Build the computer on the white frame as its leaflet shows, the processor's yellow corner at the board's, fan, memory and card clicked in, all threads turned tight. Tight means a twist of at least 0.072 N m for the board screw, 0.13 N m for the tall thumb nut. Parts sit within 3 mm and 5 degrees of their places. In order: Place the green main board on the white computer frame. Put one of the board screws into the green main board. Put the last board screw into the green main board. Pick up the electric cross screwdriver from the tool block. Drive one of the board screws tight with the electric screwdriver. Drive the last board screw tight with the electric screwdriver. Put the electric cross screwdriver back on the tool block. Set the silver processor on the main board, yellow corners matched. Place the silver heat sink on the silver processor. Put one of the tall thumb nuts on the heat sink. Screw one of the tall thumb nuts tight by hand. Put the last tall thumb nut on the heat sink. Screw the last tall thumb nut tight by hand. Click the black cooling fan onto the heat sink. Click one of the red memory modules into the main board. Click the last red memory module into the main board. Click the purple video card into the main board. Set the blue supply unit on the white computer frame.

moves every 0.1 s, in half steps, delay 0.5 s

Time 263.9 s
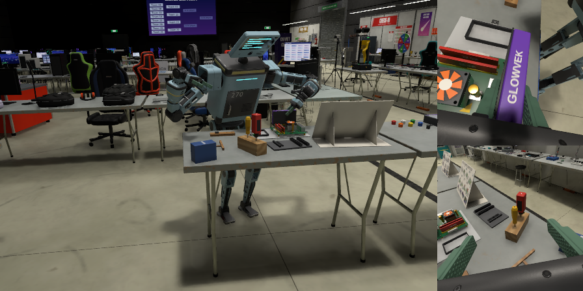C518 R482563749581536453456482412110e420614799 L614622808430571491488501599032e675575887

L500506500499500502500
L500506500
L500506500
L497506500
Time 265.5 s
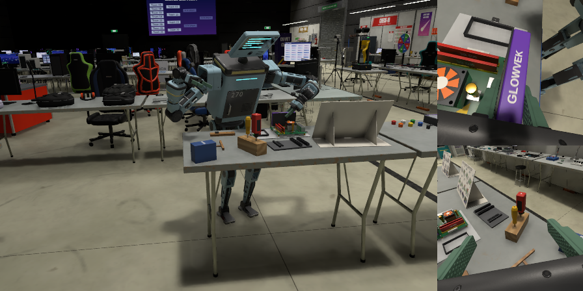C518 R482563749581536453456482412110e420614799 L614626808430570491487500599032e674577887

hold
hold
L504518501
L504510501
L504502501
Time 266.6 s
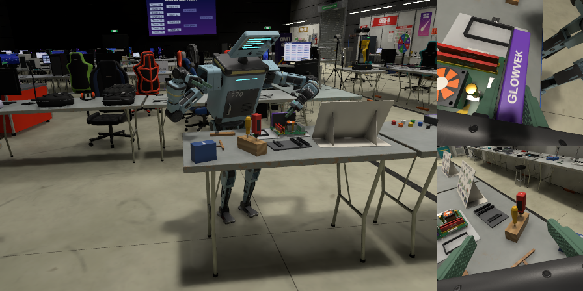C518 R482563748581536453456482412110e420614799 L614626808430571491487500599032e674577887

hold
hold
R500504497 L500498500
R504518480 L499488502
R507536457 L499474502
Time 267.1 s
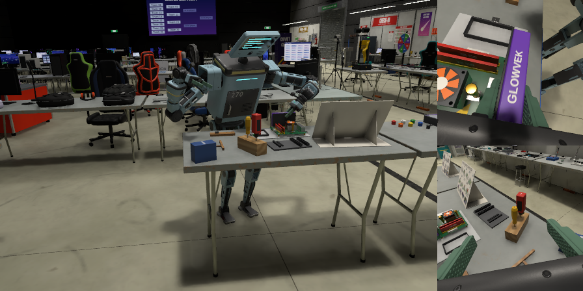C518 R482563748581536453456482412087e420614799 L614626808430571491487500599046e674577887

R509548435 L500464500
R512556422500502500500 L500460500
R512556415502504501500 L500454500
R509554412502506501500 L501450498
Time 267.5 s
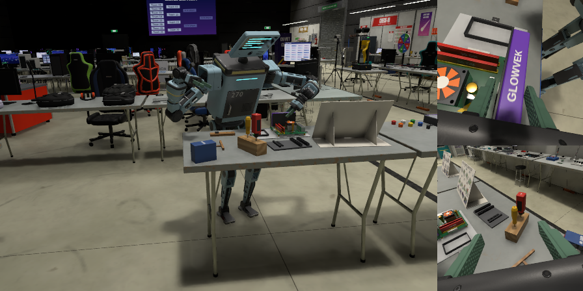C518 R482564747581536453456482412084e420615800 L614625808430571491487500599046e674577887

R507552408500508503500 L503444500501498498500
R506550404502512504500 L507438501501496498500e503474505
R505546401502518504500 L522428502500488500500e501468521
R504542400505522504500 L534426502500476503500e498468540
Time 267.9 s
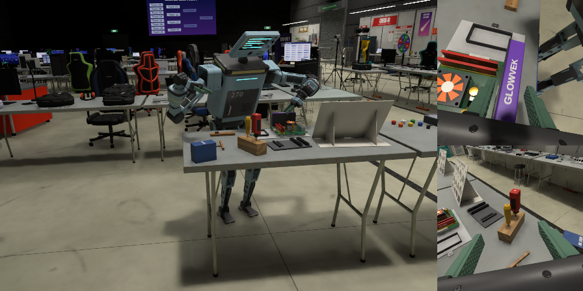C518 R485575731580536452456483412084e423618799 L614616808430571491487500599046e675574888

R501536403506528505500 L542438503500468503500
R497534408508534506500 L543454501499466502500
R496528419508536506500e516486461 L541464500499464502500
R494524431508536506500e522492464 L538472500499464502500
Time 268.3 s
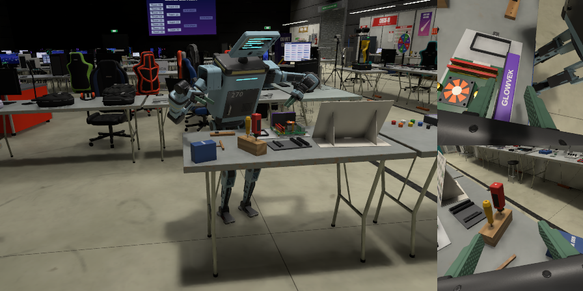C518 R487586710575539447449483416084e424616794 L616602808431571487482500598046e675569890

R494520441508536506500 L538476500499464502500
R492518450511538506500 L540480502499462502500
R491516457510538503500 L540484502500464500500
R490514461510536503500 L540486502500464500500
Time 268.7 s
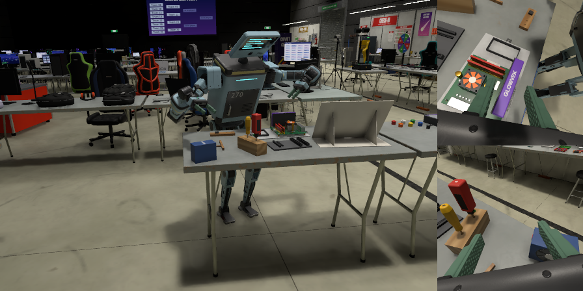C518 R487594690560545434432485428084e426613785 L626590809435570470458500591046e673563901

R492514465510536503500 L540488499499464502500
R492514468510536503500 L540490502499464502500
R493514474512534502500 L540494502499464502500
R493514477510534500500 L542494503499462502500
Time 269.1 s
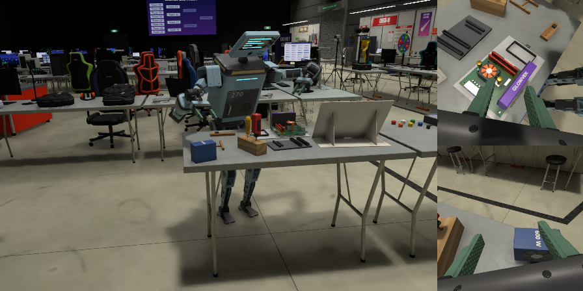C518 R486598679539552424416487448084e431611777 L634586809446569453434500576046e670560911

R494514479510536500500e534492471 L542496503500462500500
R492512481511536499500e522482469 L542496503498464499500
R491510482511534499500e518476468 L543498504497464500500
R493514487511534499500e518476471 L545502505499464502500
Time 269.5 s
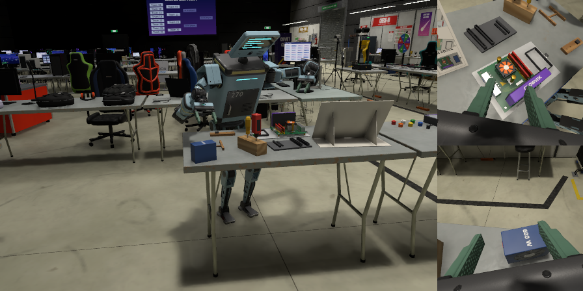C518 R484601672520558421406488468084e439611770 L642583810458569441418500558046e666557920

R494512488510536498500e521474471 L545502505500464500500
R493512489510534498500e523476472 L547506505498464499500
R493512489509534495500e524478473 L546512507498468499500
R493512492509534495500e524476473 L541516507500476500500
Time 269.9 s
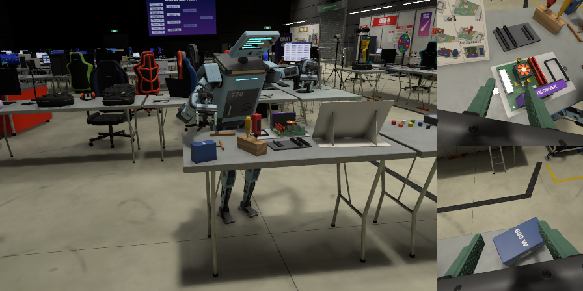C518 R482604668499565424401491493084e445607763 L651583810476568431405500533046e662555926

R495512493509534495500e524472473 L525510505500486500500
R495512493509534495500e525472476 L509504502
R494512495508534493500e526474477
R495512496508534493500e529478480
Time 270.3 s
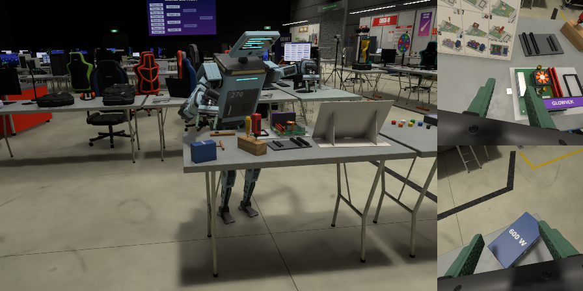C518 R481607665482570431402493519084e450602757 L662584812496567426400500506046e659553930

R497512497506534492500e530478478 L500500500
R498514499508534491500e529476480
R497514500508534491500e528474481
R498512499506534492500e527474483
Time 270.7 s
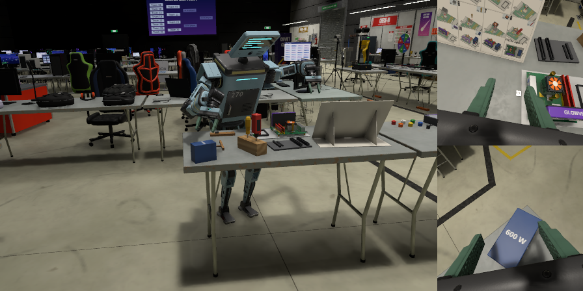C518 R479610663467577445411495546084e455596752 L666585813502567426400500497046e659552930

R497514500505536491500e527474483
R497516500503534490500e525476485
R497514500503534490500e526474487
R497518500505532491500e526476490
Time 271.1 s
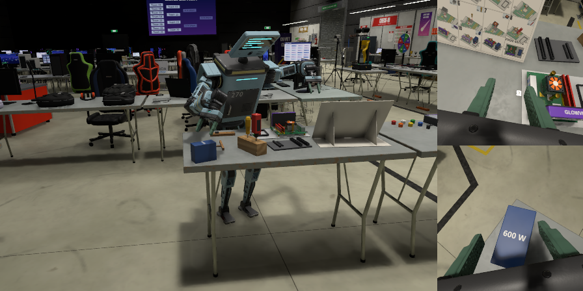C518 R479613662460581457424497565084e462591747 L666585813502567426400500497046e659552930

R500512500502520494500e516484493
hold
hold
hold
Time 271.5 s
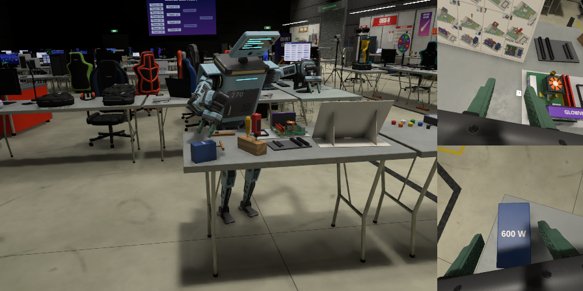C518 R478616662457586471444499583084e467586744 L666585813502567426400500497046e659552930

R494514498500500500500
R490530497500502500500e493500502
R491540498500504500500e492500501
R494542498e493500502
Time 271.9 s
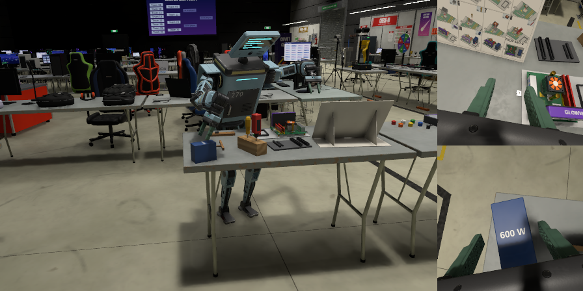C518 R478618662457587478455500589084e469584743 L666585813502567426400500497046e659552930

R496544499e496504502
R496540499e496502502
R497536500e499504502
R498524499e500502500
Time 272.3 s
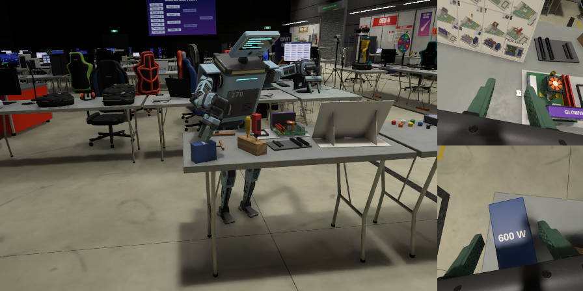C518 R476625662456588479456500590084e468584743 L666586812502567426400500497046e659552930

R500512500
hold
R500500500
hold
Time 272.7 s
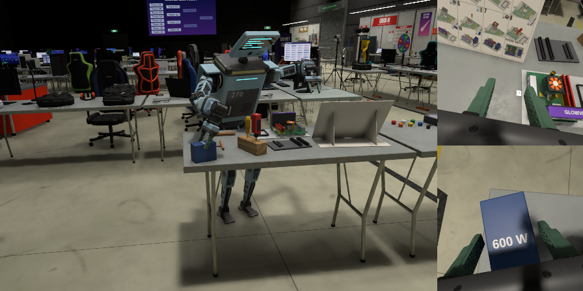C518 R475632662456588479456500590084e468584744 L666585812502567426400500497046e659552930

R500500500500500500460
R500500500500500500460
R500500500500500500460
R500500500500500500460
R500500500500500500490
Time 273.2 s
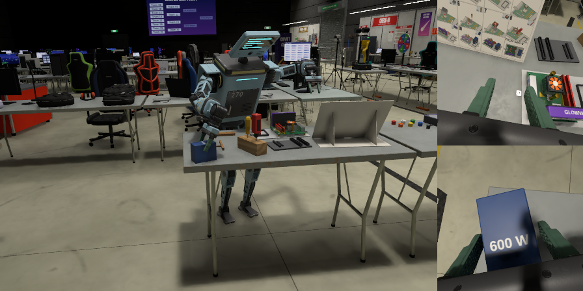C518 R475634662457588479456500590084e468585744 L666585813502567426400500497046e659552930

R500500500500500500490
R500498500500500500490
R500494500
R500486500
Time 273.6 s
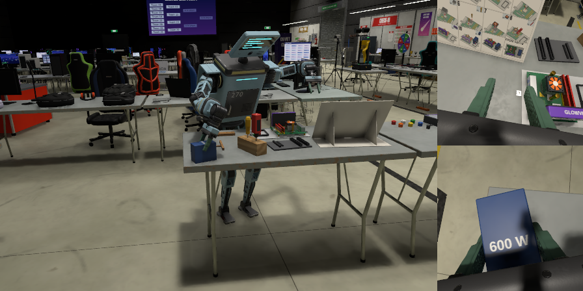C518 R475634662457588479456500590063e468585744 L666585813502567426400500497046e659552930

R500476500e497482495
R500466500e494476495
R502460504e487480497
R504452511499496502500
R509452530500490500500
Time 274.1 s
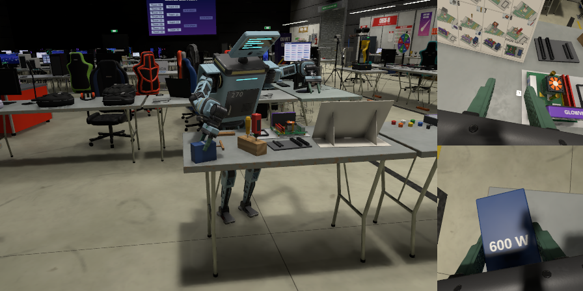C518 R475634662457588479456500590063e467585744 L666586812502567426400500497046e659552930

R514454553500484500500
R525468574500478500500
R533476586500476500500
R541484592500476500500e441496525
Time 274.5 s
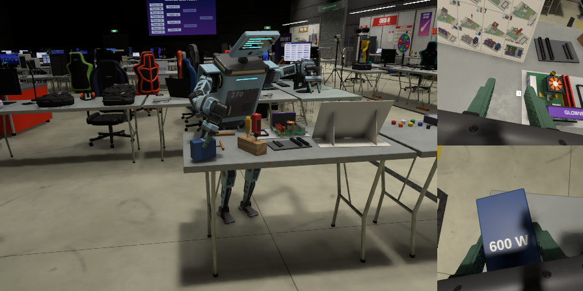C518 R475628662457588479456500590063e464581743 L666586812502567426400500497046e659552930

R547486592500476500500e452490521
R551490593500476500500e467496515
R555492594502476501500e480496509
R558492591500478500500e490488502
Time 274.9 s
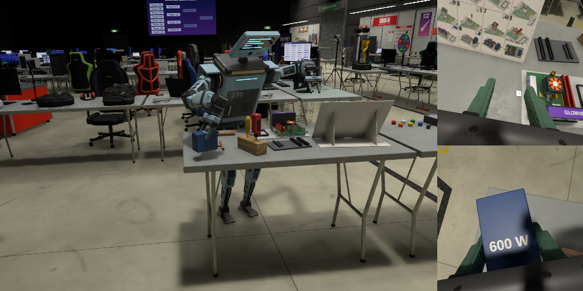C518 R480620677461587472442500581063e449582748 L666585812502567426400500497046e659552930

R560490588500478500500e498478496
R562494589500478500500e506472489
R563492587500478500500e517466483
R564494586501478498500e526466480
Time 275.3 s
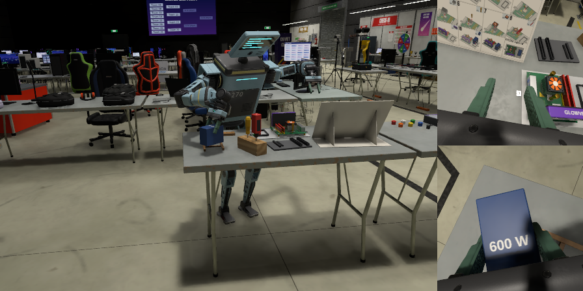C518 R491619697466587465428500569063e441581752 L666586812502567426400500497046e659552930

R567492585501478498500e540462476
R570492585500480500500e555458470
R573494585500478500500e569456469
R574494583500478500500e581450470
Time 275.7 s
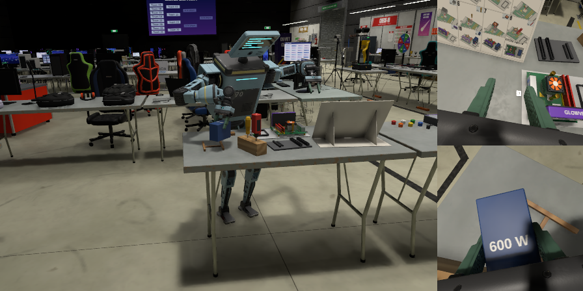C518 R502618714472587460418500558063e442575750 L666586812502567426400500497046e659552930

R574494583500478500500e591444473
R575494582500478500500e602440479
R577494580500478500500e608446487
R578494579500478500500e618454498
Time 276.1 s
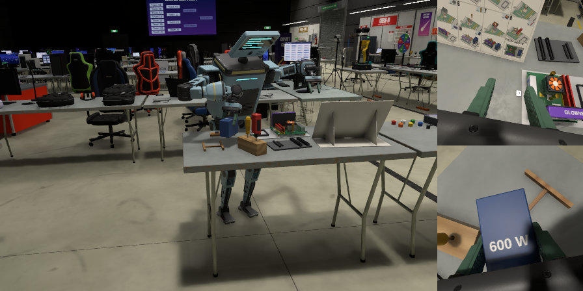C518 R518618735480587456409500542063e453567744 L666586812502567426400500497046e659552930

R579498577500476500500e613474504
R580498575500476500500e612494511
R583498572501476498500e607502520
R583502570501476498500e601506525
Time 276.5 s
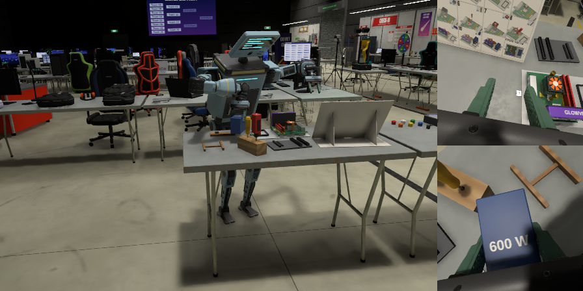C518 R533618753487587453404500526063e475556740 L666585812502567426400500497046e659552930

R585502564498474499500e595504528
R572514554500476500500e578512527
R564516539500480500500e559512525
R544522522500486500500e539514519
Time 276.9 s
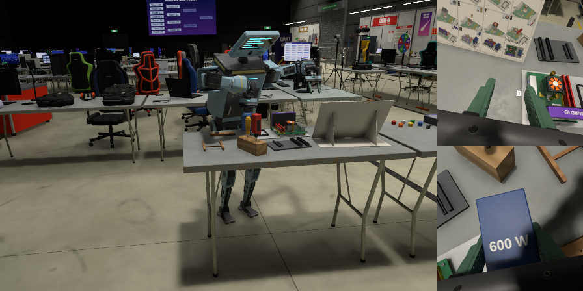C518 R548619767494588452401499511063e500553742 L666586812502567426400500497046e659552930

R524526512500492500500e521516509
R509518505e507510503
R502504501500498500500e502502501
Re498496499
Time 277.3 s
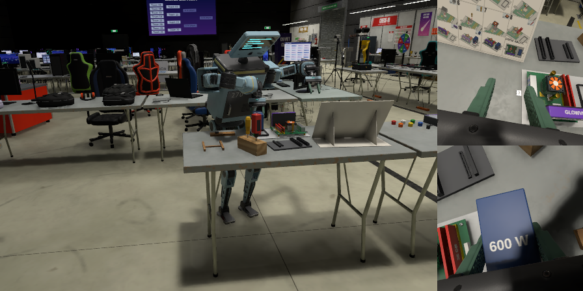C518 R567622780504587452400500492063e517556749 L666585813502567426400500497046e659552930

R499494502
hold
R497496500
R494498501500500497500
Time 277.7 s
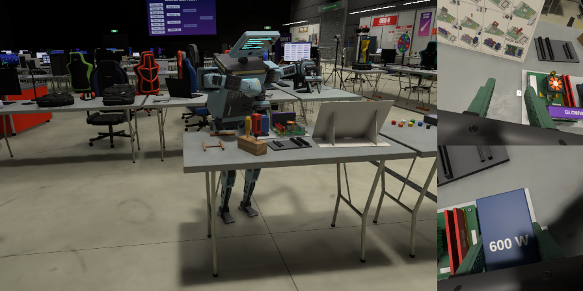C518 R570626782506588452401500487063e520558750 L666585812502567426400500497046e659552930

R493500499
R494502501
R497504500
R499504502
